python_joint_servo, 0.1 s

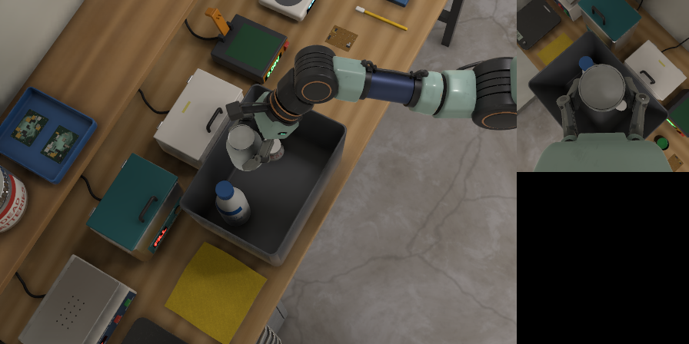R joints -26 21 86 16 -71 156, 514 314 239, 42 49 -77, 76 -65 0, 65. Torso joints 455. Camera 149 627 1392, 26 -23 -94, -86 -50 -11
arm.servo_j([-0.447, 0.371, 1.507, 0.281, -1.239, 2.715])
arm.gripper.move(0.065)
torso.move(0.455)

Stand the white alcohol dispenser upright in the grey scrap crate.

arm.servo_j([-0.444, 0.359, 1.442, 0.291, -1.166, 2.689])
arm.gripper.move(0.055)
